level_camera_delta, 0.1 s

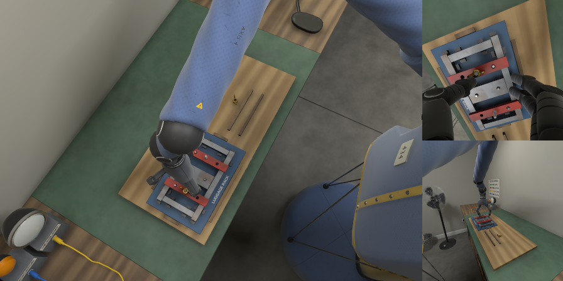R -130 919 253, 0 100 0, -60 0 80, 70, tips 0 -45 176, 15 47 178, -15 47 178. Base. Camera 992, -5 93 37, 100 5 0

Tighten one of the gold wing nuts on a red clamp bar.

R487501480500500500505t500495501i500500500m500500500 B500500500
